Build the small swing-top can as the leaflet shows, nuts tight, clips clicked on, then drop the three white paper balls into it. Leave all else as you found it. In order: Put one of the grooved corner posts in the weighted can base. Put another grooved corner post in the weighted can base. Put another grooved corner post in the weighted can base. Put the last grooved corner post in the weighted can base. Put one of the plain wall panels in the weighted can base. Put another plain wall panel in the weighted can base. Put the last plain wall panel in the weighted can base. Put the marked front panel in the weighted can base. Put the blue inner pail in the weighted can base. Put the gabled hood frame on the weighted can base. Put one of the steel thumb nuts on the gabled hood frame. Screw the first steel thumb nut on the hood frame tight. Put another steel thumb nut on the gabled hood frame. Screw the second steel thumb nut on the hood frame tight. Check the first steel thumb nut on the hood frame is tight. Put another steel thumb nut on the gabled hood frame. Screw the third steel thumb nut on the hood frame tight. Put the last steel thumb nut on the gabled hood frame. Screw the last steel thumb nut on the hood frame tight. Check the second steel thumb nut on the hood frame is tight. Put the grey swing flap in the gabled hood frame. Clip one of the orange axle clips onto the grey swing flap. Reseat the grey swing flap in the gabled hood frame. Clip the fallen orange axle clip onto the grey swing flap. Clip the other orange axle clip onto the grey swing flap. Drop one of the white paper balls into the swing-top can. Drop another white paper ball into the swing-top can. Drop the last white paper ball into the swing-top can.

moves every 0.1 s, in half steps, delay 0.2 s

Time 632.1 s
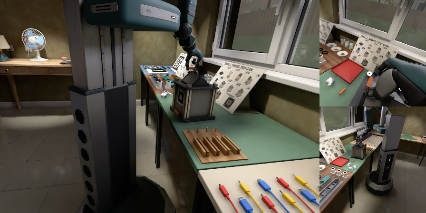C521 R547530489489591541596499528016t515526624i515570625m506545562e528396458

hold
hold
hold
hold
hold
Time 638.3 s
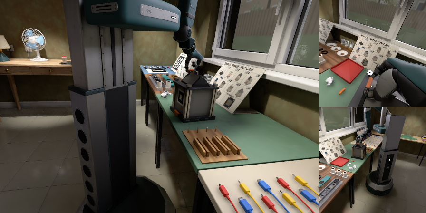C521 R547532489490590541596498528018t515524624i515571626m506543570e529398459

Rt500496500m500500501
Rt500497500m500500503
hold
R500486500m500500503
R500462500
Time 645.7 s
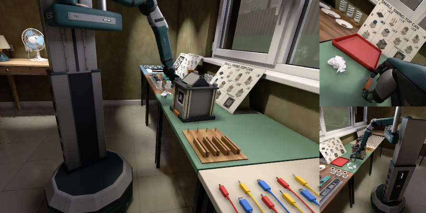C521 R545589523498599514599500513027t515518624i515576626m506543574e484455497

hold
R500500500500500500500t501506501i500493500
Rt500501500i500498499
Rt501507499i501493499m500500499
R500500500t501513497i501488497m500500497
Rt501517497i501484497
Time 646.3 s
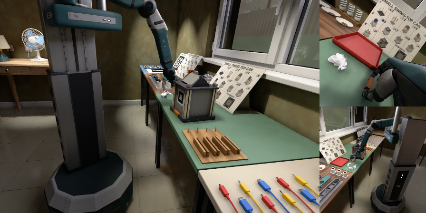C521 R544590522498599514599500513024t515519625i515573626m506543574e483458496

Rt501511498i501489498m500500497
Rt500506499i501494499m500500497
Rt500503499i501496499m500500497
Rm500500497
Rt500504499m500500497
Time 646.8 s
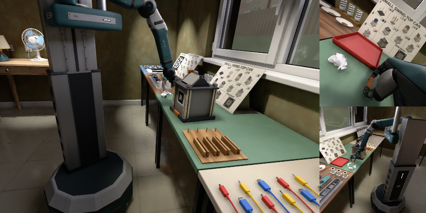C521 R544590522498599514599500513016t515525624i516569625m506543570e483458496

Rt500506499i500495499m500500497
R500496500
R500484500m500501498
R500470500
R498456499
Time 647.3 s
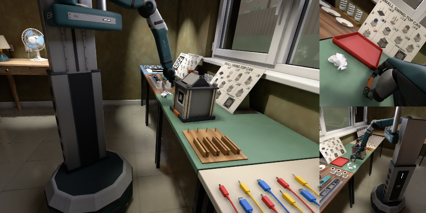C521 R544590522498599514599500513017t515524624i515569625m506543566e483458496

R493442500
R477430503500498500500
R459422506500496500500t501507499i501493499m500501499
R447418508500496500500t501509499i501491499
R438418511499494502500t501510498i502490498
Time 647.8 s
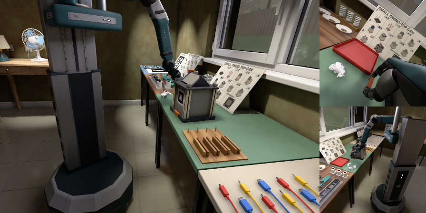C521 R542577523499599514599500514018t515524624i515569625m506544565e485443497

R436418511499492502500t501512498i502488497m500500499
R433418512499492502500t501513497i502487496
R433418512499494502500t501514497i501486497
R433416512499492502500
R433418512499492502500i501487497
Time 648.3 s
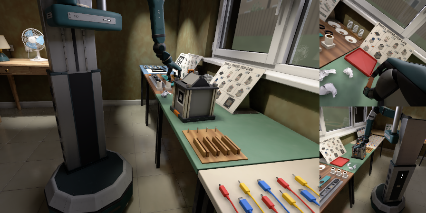C521 R526554525498599514598499519017t515524624i516568625m506545563e480417500

R435418513500492500500
R435418513500492500500
R436420511499492502500
R446434510499492502500
R462454510499494502500
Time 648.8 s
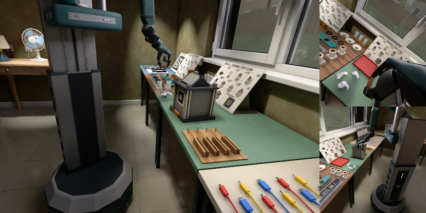C521 R510534527498599514597499526017t515525624i515568625m506545563e468394501

R480476507
Rt501512498i502489497
Rt500507498i501493498
Rt500505499i501495499
R499500502500500500500 B501500500
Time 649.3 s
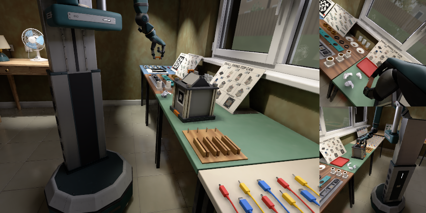C521 R500521528496599513595500531017t515524624i515568625m506545563e459383500

B506500500
B515500500
B525500500
B535500500
B545500500
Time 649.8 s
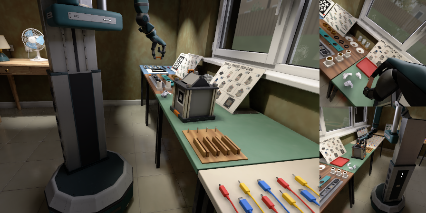C521 R501521527496599513595500531018t515524624i516569625m506545563e461383498

B552500500
B558500500
B563500500
B566500500
B567500500
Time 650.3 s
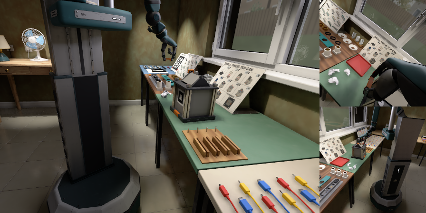C521 R518521507496599513595500531018t515524624i516569625m506545563e477383479

B566500500
B564500500
B560500500
B554500500
B546500500
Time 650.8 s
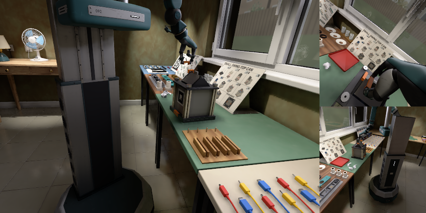C521 R541521479496599514595500531018t515524624i516569625m506545563e500383451

B538500500
B529500500
B519500500
hold
hold
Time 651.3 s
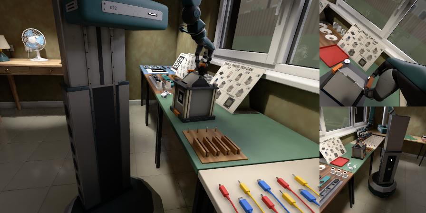C521 R556521461496599514595500531018t515524624i516569625m506545563e515383433

hold
hold
hold
hold
hold
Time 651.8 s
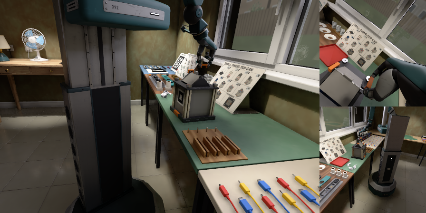C521 R557521460496599513595500531018t515524624i516569625m506545563e516383431

hold
hold
hold
hold
hold
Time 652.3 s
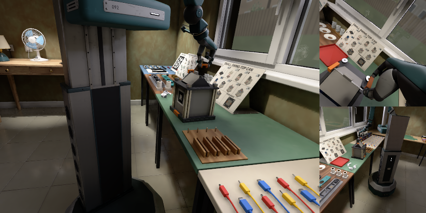C521 R557521460496599514595500531018t515524624i516569625m506545563e516383431

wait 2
R497518501
R496538500502502501500
R497540501503502499500
R497534501
R497526501
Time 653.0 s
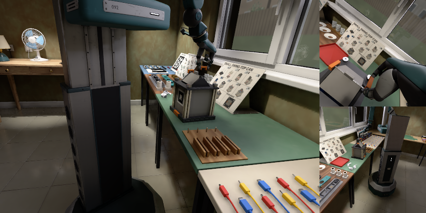C521 R557525460496599514595500530018t515524624i516569625m506545563e519387433

R500518500
R500510500
hold
hold
hold
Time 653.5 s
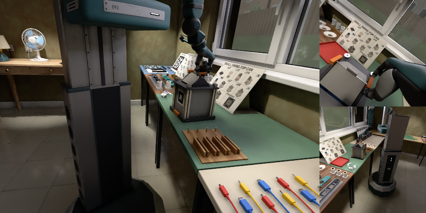C521 R556531460496599515595499530018t515524624i516569625m506545563e523393435

hold
hold
R498500499
R498502499
R498506499
R500508500
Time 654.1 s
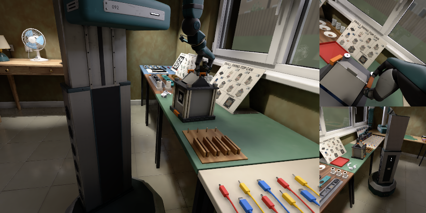C521 R556531460496599515595499530018t515524624i516569625m506545563e523393435

R500508500
R498508499
R498508499
R500510500t501507499i500492498
Rt502508499i501491498
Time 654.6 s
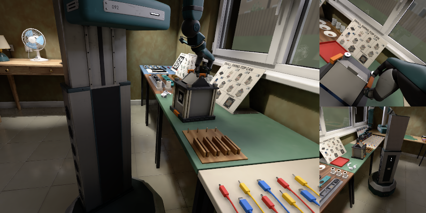C521 R556533460496599515595499530018t515524624i516569625m506545563e524394436

Rt502510498i501489497
R498504499t502512497i502488497
Rt502513497i502487497
Rt502514497i502486496
hold
Rt501513497
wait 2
R498500499
R498496499t501510498i501490498
R498496499t500503499i500496499
Rt500499500i500501500
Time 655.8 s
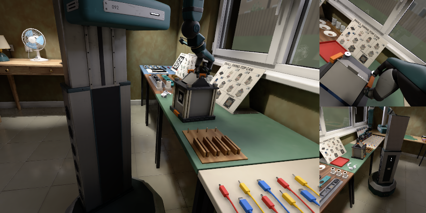C521 R556534460496599515595499530017t515525624i516568625m506545563e524395436

Rt500497500i500502500
hold
R500498500
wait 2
Rt500504500i500496500m500499511
hold
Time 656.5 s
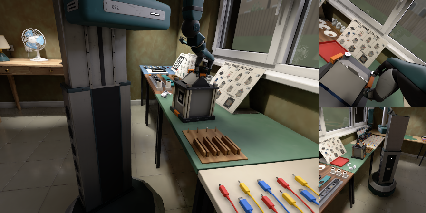C521 R556533460496599515595499530021t515522624i515571625m506545563e524394436

Ri500501500m500499510
Rt500501500i500498500
Rt500502500i500497499m500500499
Ri500496499m500500497
hold
Rm500500497
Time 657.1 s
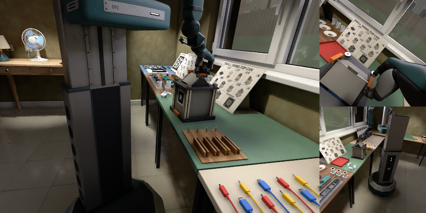C521 R556533460496599515595499530018t515524624i515571625m506543574e524394436

Ri500497500
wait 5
R500498500
R500494500
R498492499t500503499i501496499
R498492499
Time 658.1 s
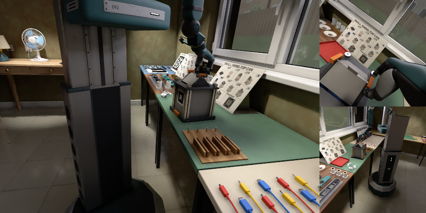C521 R556533460496599515595499530018t515524624i515570625m507544570e524394436

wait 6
Rt500502500i500498500
Rt500499500i500500501
Rt500498500i500502500
Rt500496500i500504500
Rt500495500i500504499
hold
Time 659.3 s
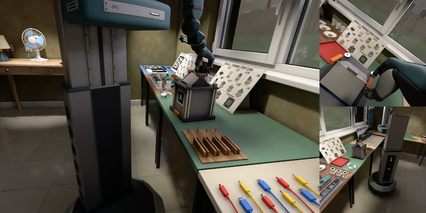C521 R556532460496599515595499530019t515523624i515571626m507544570e523393435

Rt500497500i500502500m500500502
Rm500500503
R500490500m500500504
R500474500
R500462500
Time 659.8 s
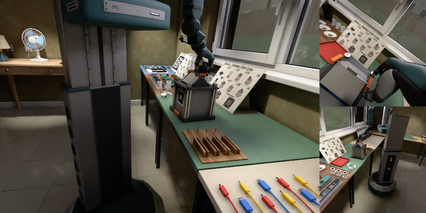C521 R556532460496599515595499530026t515518624i515576625m507543571e523393435

R500460500
R500470500t500499500
R500486500
hold
hold
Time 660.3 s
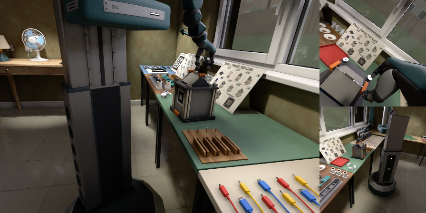C521 R556523460496599515595499530027t515518624i515576626m506544574e518386432

Ri500501500
Rt500497501i500505501m499500505
Rt500488502i503514502m499505523
Rt500478500i505522500m498527543
Rt500475498i506521498m499552545
Rt500481497i506516497m500552529
Ri504509498m503539510
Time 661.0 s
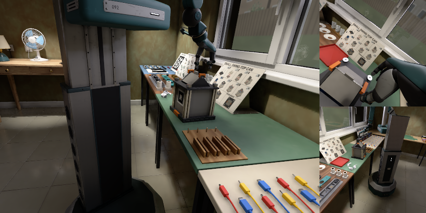C521 R556523460496599515595499530046t515507626i518589627m505548597e518385432

Rm502520500
hold
hold
hold
hold
